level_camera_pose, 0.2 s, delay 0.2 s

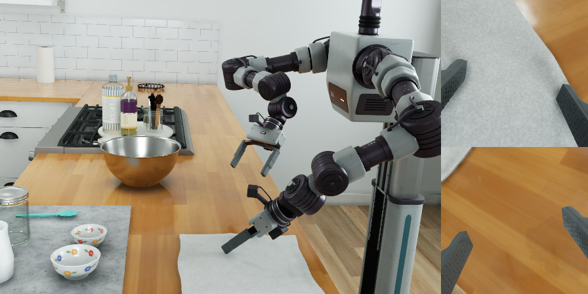R 111 491 1534, -45 71 -54, -77 0 64, 104. L 77 577 1212, -59 71 39, 56 0 83, 104. Camera 1510, 1 27 96, 100 -5 0
R528623634455571446423500564104 L519644553441571539556500583104

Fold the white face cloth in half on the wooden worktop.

R530623632456571445421500562104 L519646553441571539556501583104
